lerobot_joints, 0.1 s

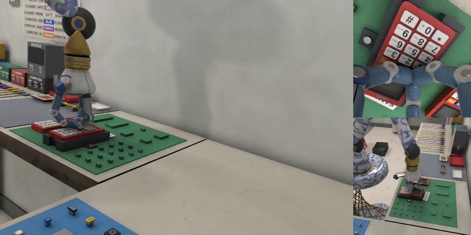R joints -12 27 -39 122 27 39 -129, 417 -137 885, 0 -1 -100, 9 100 -1, 0, tips 0 -7 132, 6 3 132, -6 5 133. Torso joints 519. Base. Camera -84 -678 1122, 86 45 -24, 49 -86 13
{"j1.pos": -12.4, "j2.pos": 27.4, "j3.pos": -38.9, "j4.pos": 121.6, "j5.pos": 26.5, "j6.pos": 39.1, "j7.pos": -129.0, "grip.pos": 0, "thumb_x.pos": 0.0, "thumb_y.pos": -6.6, "thumb_z.pos": 132.5, "index_x.pos": 5.7, "index_y.pos": 3.3, "index_z.pos": 132.1, "middle_x.pos": -5.7, "middle_y.pos": 5.0, "middle_z.pos": 132.6, "t1.pos": 518.8, "forward.pos": 0.0, "left.pos": 0.0, "turn_left.pos": 0.0}

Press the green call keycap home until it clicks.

{"j1.pos": -12.6, "j2.pos": 27.1, "j3.pos": -39.1, "j4.pos": 121.8, "j5.pos": 26.1, "j6.pos": 39.4, "j7.pos": -128.7, "grip.pos": 0, "thumb_x.pos": 0.0, "thumb_y.pos": 3.7, "thumb_z.pos": 125.9, "index_x.pos": -6.9, "index_y.pos": -3.9, "index_z.pos": 121.8, "middle_x.pos": 7.6, "middle_y.pos": -4.6, "middle_z.pos": 122.0, "t1.pos": 518.4, "forward.pos": 0.0, "left.pos": 0.1, "turn_left.pos": 0.0}
